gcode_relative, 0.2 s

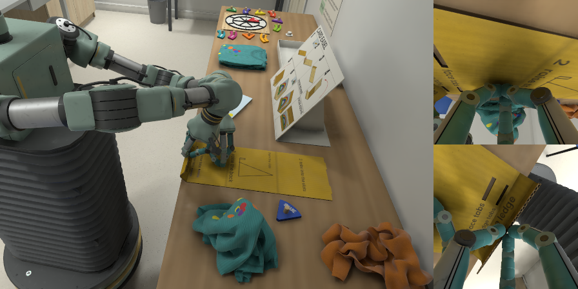R 507 17 49, -37 -2 -93, -93 -5 37, 4, tips 0 -9 146, 7 8 147, -7 8 147. L 606 36 14, 20 -60 -78, 71 63 -31, 0, tips 0 0 143, 1 -9 146, -7 -5 148. Base. Camera 654 -645 693, -8 74 -67, 98 16 7

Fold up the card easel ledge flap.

T1 G91 G1 X-3.1 Y-0.3 Z2.5 A0.0 B-2.5 C0.1 S13.1
T1 M100 (thumb) 0.0 -4.8 0.7
T1 M100 (index) 3.8 1.6 0.5
T1 M100 (middle) -4.4 2.1 0.4
T2 G91 G1 X0.0 Y0.0 Z0.0 A0.0 B0.0 C0.0 S33.3
M100 (base) 0.3 0.0 0.0
